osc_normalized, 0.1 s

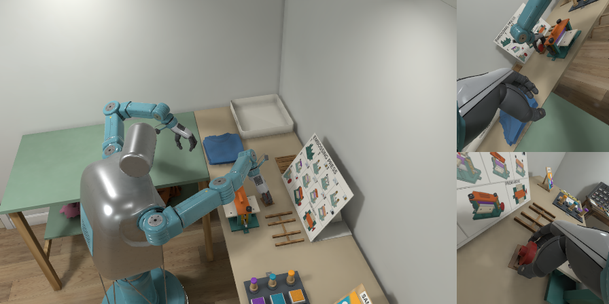R 673 -148 35, 26 -3 -96, -27 -96 -4, 45, tips 15 11 125, 24 79 126, 6 64 126. L 446 231 179, 0 0 -100, -77 64 0, 35, tips 15 -22 125, 24 -72 125, 6 -72 125. Base. Camera -103 -1183 1423, 37 66 -65, 86 -51 -3

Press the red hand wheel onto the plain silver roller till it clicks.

[0.000, 0.000, 0.000, 0.000, 0.000, 0.000, 0.12, 0.000, 0.000, 0.000, 0.000, 0.000, 0.000, 0.000, -0.012, 0.000, 0.000, 0.000, 0.000, 0.000, 0.000, 0.000, 0.27, 0.000, 0.000, 0.000, 0.000, 0.000, 0.000, 0.000, 0.000, 0.000, 0.000, 0.000, 0.000]
